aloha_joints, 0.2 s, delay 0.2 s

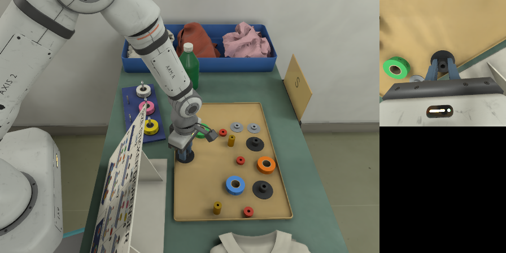R joints -11 43 115 -1 21 60, 526 86 21, 0 0 -100, -76 -65 0, 22. Torso joints 489. Base. Camera 365 -398 720, 22 62 -75, 95 -32 1
[-0.184, 0.753, 2.011, -0.011, 0.374, 1.056, 0.20, 0.489, 0.000, 0.000, 0.000]

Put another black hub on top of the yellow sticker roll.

[-0.260, 0.658, 1.997, -0.009, 0.485, 1.129, 0.16, 0.489, 0.000, 0.000, 0.000]
